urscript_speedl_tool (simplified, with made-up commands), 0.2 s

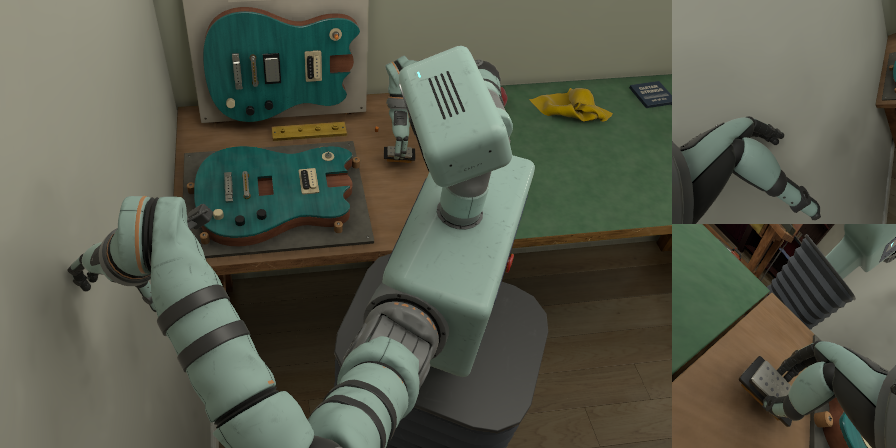R 193 1187 1266, 0 100 0, -6 0 -100, 31, tips 13 18 104, 18 60 105, 3 62 105. L -257 679 458, 0 100 0, 92 0 -39, 81, tips 13 10 103, 18 -89 104, 4 -90 105. Base. Camera 1223, 1 76 65, 100 -2 0

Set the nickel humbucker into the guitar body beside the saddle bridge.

right: speedl(in_tool([-0.008, 0.001, -0.199, 0.00, 0.00, 0.00]), a=5)
right: rq_move(204)
right: set_thumb([0.000, 0.000, 0.000])
right: set_index([0.000, 0.000, 0.000])
right: set_middle([0.000, -0.008, -0.001])
left: speedl(in_tool([0.000, 0.000, 0.000, 0.00, 0.00, 0.00]), a=5)
left: rq_move(0)
left: set_thumb([0.000, 0.000, 0.000])
left: set_index([0.000, 0.000, 0.000])
left: set_middle([0.000, 0.000, 0.000])
set_base([0.000, 0.000, 0.00])
